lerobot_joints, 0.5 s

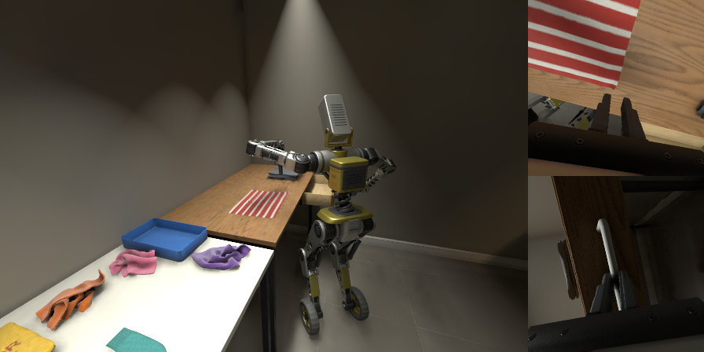R joints 44 63 -93 68 -141 -37 -66, 506 -359 734, 77 55 -33, -20 -28 -94, 12. L joints 114 53 -109 109 -72 84 -68, 410 215 981, -4 -7 -100, 86 -51 0, 18. Torso joints 378. Base. Camera -1048 721 1430, 93 -24 -29, -26 -97 -3
{"right_j1.pos": 44.0, "right_j2.pos": 62.8, "right_j3.pos": -93.2, "right_j4.pos": 67.8, "right_j5.pos": -141.2, "right_j6.pos": -37.0, "right_j7.pos": -65.8, "right_grip.pos": 11, "left_j1.pos": 114.2, "left_j2.pos": 52.7, "left_j3.pos": -109.3, "left_j4.pos": 108.8, "left_j5.pos": -71.7, "left_j6.pos": 84.0, "left_j7.pos": -68.0, "left_grip.pos": 16, "t1.pos": 378.1, "forward.pos": 0.0, "left.pos": 0.0, "turn_left.pos": 0.0}

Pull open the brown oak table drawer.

{"right_j1.pos": 43.3, "right_j2.pos": 64.6, "right_j3.pos": -94.1, "right_j4.pos": 67.0, "right_j5.pos": -141.8, "right_j6.pos": -38.8, "right_j7.pos": -64.7, "right_grip.pos": 0, "left_j1.pos": 114.3, "left_j2.pos": 52.7, "left_j3.pos": -109.3, "left_j4.pos": 108.9, "left_j5.pos": -71.7, "left_j6.pos": 84.0, "left_j7.pos": -67.8, "left_grip.pos": 16, "t1.pos": 378.1, "forward.pos": -0.1, "left.pos": 0.0, "turn_left.pos": 0.0}
